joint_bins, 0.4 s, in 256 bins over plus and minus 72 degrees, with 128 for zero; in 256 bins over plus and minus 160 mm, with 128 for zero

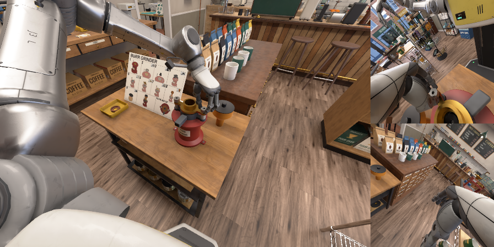R joints 16 107 31 108 -75 94 -150, 406 -388 444, 0 0 -100, 100 0 0, 104, tips 9 -10 133, 25 112 135, 7 113 135, -11 113 131. L joints 114 65 -124 101 -19 53 87, 533 141 212, 0 0 -100, 30 95 0, 16, tips 16 -34 133, 26 -66 135, 5 -66 135, -11 -44 66. Torso joints 645. Base. Head 25 45. Camera 127 33 546, 64 30 -71, 42 -91 0

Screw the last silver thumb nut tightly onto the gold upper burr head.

128 128 128 128 128 128 128 255 128 128 128 128 128 128 128 128 128 128 128 128 122 107 138 102 116 180 71 3 128 128 128 128 129 128 128 128 128 128 127 124 129 128 128 128 128 128
